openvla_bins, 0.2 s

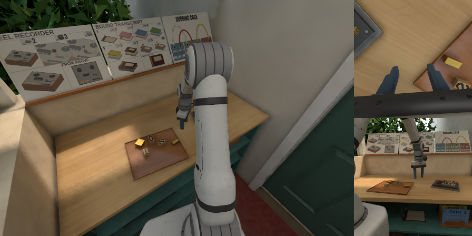R 41 34 865, 1 73 68, -37 64 -68, 54. Base. Camera 695, 0 -73 -68

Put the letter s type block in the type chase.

89 147 112 127 155 153 125 128 128 128
